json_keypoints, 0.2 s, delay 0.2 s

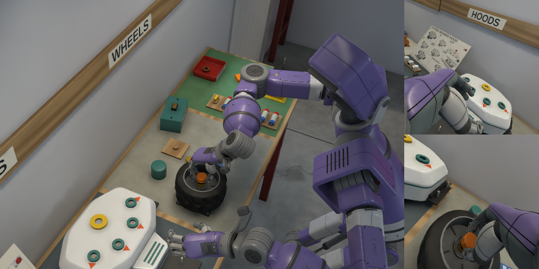R 482 76 969, -1 1 -100, 94 -33 -1, 25, tips 15 26 124, 25 66 125, 6 67 125, -10 42 56. L 479 369 1091, 50 -65 -57, -79 -61 -1, 53, tips 15 -13 124, 21 -81 125, 4 -81 125, -13 -81 122. Base. Camera 369 1076 2149, 9 -71 -70, -98 -19 7
{"right": {"points": [482.7, 75.0, 1088.5, 460.6, 83.8, 968.7, 503.5, 68.9, 968.3], "thumb": [14.9, 26.0, 124.2], "index": [24.7, 66.2, 125.0], "middle": [5.9, 66.6, 124.8], "ring": [-9.9, 42.4, 55.8]}, "left": {"points": [418.5, 446.8, 1159.4, 449.5, 346.7, 1090.5, 507.7, 391.3, 1090.9], "thumb": [14.8, -12.6, 124.0], "index": [20.8, -80.9, 125.4], "middle": [4.2, -81.0, 125.4], "ring": [-13.0, -81.5, 121.7]}, "base": [0.0, 0.0, 0.000]}

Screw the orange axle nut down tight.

{"right": {"points": [483.4, 73.8, 1088.6, 479.4, 89.1, 968.7, 487.1, 59.6, 968.6], "thumb": [17.5, 45.6, 118.7], "index": [22.6, 56.2, 122.4], "middle": [5.9, 59.2, 121.7], "ring": [-9.8, 41.6, 56.4]}, "left": {"points": [418.7, 446.8, 1159.6, 449.8, 346.7, 1090.8, 507.8, 391.2, 1091.2], "thumb": [14.8, -12.2, 124.0], "index": [20.8, -81.0, 125.4], "middle": [4.2, -80.4, 125.3], "ring": [-12.5, -82.2, 121.5]}, "base": [0.1, 0.0, 0.000]}
